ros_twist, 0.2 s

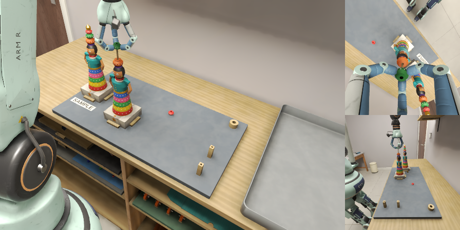R 425 148 311, 0 0 -100, -28 96 0, 22, tips 0 -20 131, 16 8 131, -16 8 131. Base. Camera -107 -354 678, 66 35 -67, 52 -85 7

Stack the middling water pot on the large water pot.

twist: {linear: {x: 0.005, y: 0.005, z: -0.013}, angular: {x: 0.00, y: 0.00, z: 0.00}}
gripper: {position: 0.007}
thumb: {thumb_x: 0.000, thumb_y: 0.000, thumb_z: 0.000}
index: {index_x: 0.000, index_y: 0.000, index_z: 0.000}
middle: {middle_x: 0.000, middle_y: 0.000, middle_z: 0.000}
cmd_vel: {linear: {x: 0.000, y: 0.000}, angular: {z: 0.00}}
